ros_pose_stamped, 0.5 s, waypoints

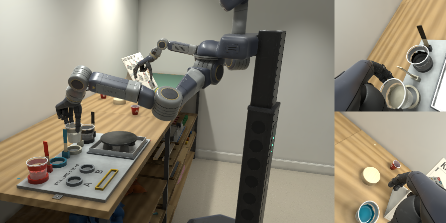R 672 -238 173, 0 0 -100, 96 27 0, 84, tips 15 -3 124, 24 96 126, 7 96 125, -10 40 66, -21 39 60. L 482 564 122, 0 0 -100, -93 36 0, 50, tips 14 -10 124, 24 -76 125, 6 -75 125, -10 -43 56, -22 -42 51. Base. Camera -354 1399 538, 44 -85 -29, -88 -47 4
right_pose: {position: {x: 0.6717, y: -0.2384, z: 0.1726}, orientation: {x: 0.606, y: 0.796, z: 0.000, w: 0.001}}
right_gripper: {position: 0.0842}
right_thumb: {thumb_x: 0.0153, thumb_y: -0.0031, thumb_z: 0.1244}
right_index: {index_x: 0.0239, index_y: 0.0960, index_z: 0.1257}
right_middle: {middle_x: 0.0067, middle_y: 0.0961, middle_z: 0.1253}
right_ring: {ring_x: -0.0096, ring_y: 0.0400, ring_z: 0.0663}
right_little: {little_x: -0.0211, little_y: 0.0389, little_z: 0.0595}
left_pose: {position: {x: 0.4821, y: 0.5641, z: 0.1224}, orientation: {x: 0.565, y: -0.825, z: 0.002, w: 0.001}}
left_gripper: {position: 0.0505}
left_thumb: {thumb_x: 0.0142, thumb_y: -0.0101, thumb_z: 0.1242}
left_index: {index_x: 0.0235, index_y: -0.0757, index_z: 0.1253}
left_middle: {middle_x: 0.0064, middle_y: -0.0755, middle_z: 0.1249}
left_ring: {ring_x: -0.0105, ring_y: -0.0428, ring_z: 0.0557}
left_little: {little_x: -0.0219, little_y: -0.0418, little_z: 0.0509}
base: {forward: 0.0000, left: 0.0000, turn_left: 0.000}

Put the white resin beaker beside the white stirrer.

right_pose: {position: {x: 0.6714, y: -0.2389, z: 0.1730}, orientation: {x: 0.606, y: 0.796, z: 0.001, w: 0.000}}
right_gripper: {position: 0.0843}
right_thumb: {thumb_x: 0.0153, thumb_y: -0.0030, thumb_z: 0.1244}
right_index: {index_x: 0.0238, index_y: 0.0961, index_z: 0.1257}
right_middle: {middle_x: 0.0067, middle_y: 0.0963, middle_z: 0.1253}
right_ring: {ring_x: -0.0097, ring_y: 0.0408, ring_z: 0.0656}
right_little: {little_x: -0.0210, little_y: 0.0388, little_z: 0.0595}
left_pose: {position: {x: 0.4896, y: 0.5630, z: 0.0995}, orientation: {x: 0.566, y: -0.825, z: 0.001, w: -0.002}}
left_gripper: {position: 0.0354}
left_thumb: {thumb_x: 0.0152, thumb_y: -0.0221, thumb_z: 0.1242}
left_index: {index_x: 0.0235, index_y: -0.0717, index_z: 0.1252}
left_middle: {middle_x: 0.0062, middle_y: -0.0692, middle_z: 0.1233}
left_ring: {ring_x: -0.0107, ring_y: -0.0431, ring_z: 0.0553}
left_little: {little_x: -0.0215, little_y: -0.0417, little_z: 0.0509}
